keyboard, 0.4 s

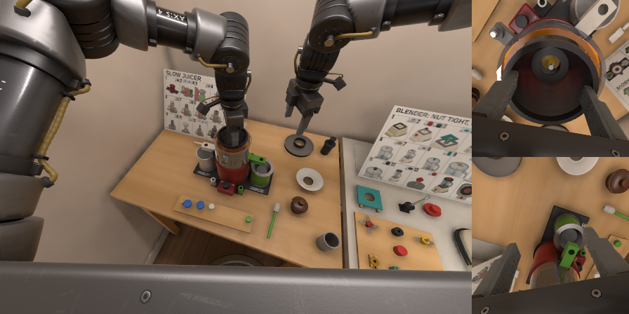R 189 377 423, 0 100 0, 24 0 -97, 76. L -11 417 405, 0 100 0, -20 0 98, 74. Base. Head 1 53. Camera 669, 0 80 60, 100 0 0

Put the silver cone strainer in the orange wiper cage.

L> a1 f5 z5
